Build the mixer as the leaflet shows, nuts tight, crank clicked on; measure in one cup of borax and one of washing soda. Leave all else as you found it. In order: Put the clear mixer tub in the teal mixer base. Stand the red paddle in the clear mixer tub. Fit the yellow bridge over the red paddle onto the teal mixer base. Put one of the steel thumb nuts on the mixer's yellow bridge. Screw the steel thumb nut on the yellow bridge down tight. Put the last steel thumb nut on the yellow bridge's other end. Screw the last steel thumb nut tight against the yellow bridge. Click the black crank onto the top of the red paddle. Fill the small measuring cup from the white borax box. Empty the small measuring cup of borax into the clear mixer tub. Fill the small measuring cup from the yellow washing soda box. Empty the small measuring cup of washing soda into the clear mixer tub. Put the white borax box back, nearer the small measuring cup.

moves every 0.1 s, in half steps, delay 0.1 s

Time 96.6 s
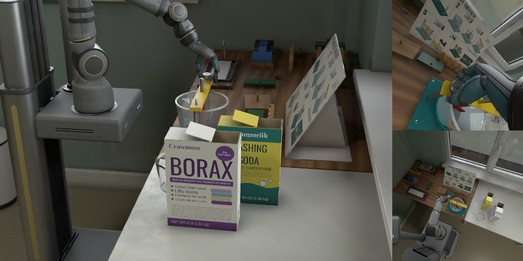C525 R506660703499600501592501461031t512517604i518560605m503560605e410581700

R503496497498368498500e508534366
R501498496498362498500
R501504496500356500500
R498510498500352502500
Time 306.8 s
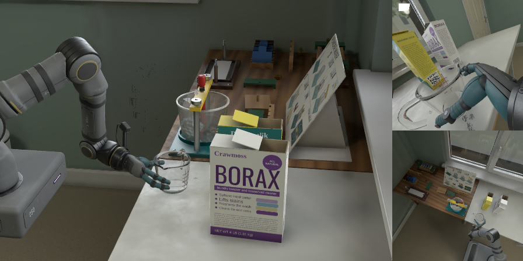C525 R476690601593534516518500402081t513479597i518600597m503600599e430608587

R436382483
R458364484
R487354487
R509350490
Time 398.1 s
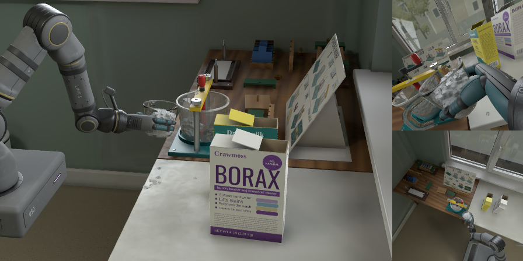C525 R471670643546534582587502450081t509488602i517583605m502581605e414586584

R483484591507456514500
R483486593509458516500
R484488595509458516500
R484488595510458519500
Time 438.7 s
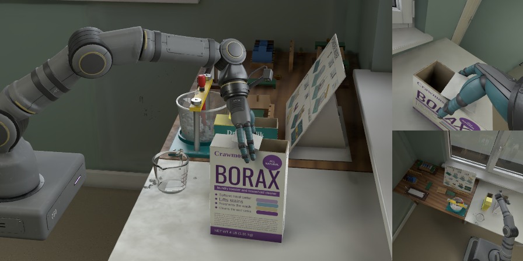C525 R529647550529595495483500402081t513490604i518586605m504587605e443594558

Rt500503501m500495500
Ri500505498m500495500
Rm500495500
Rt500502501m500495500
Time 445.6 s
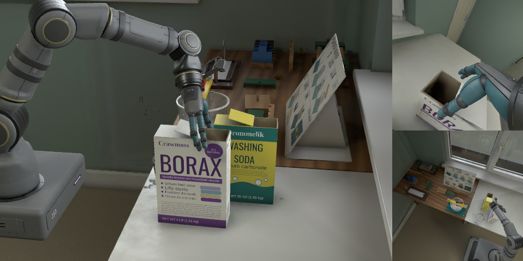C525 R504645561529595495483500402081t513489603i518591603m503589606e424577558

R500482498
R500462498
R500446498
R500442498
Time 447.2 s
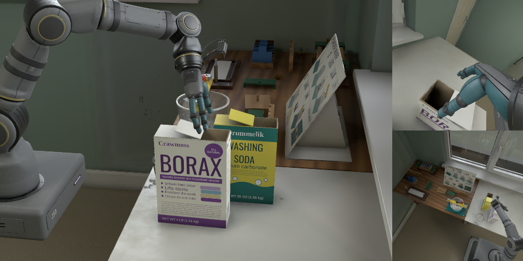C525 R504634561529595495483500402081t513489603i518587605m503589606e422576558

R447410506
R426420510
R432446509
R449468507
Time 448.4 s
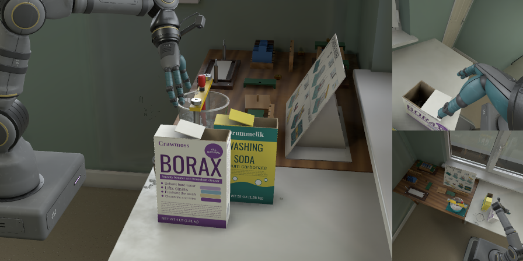C525 R491619563529595495483500402081t513489603i518587605m503589606e409570558

hold
hold
hold
hold
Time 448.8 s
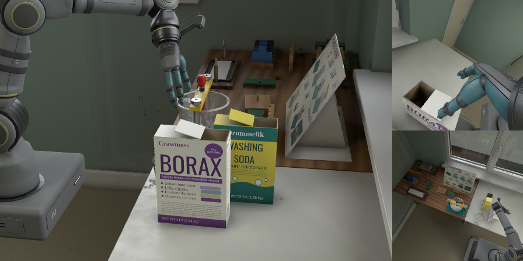C525 R491619563529595495483500402081t513489603i518587605m503589606e409570558

done
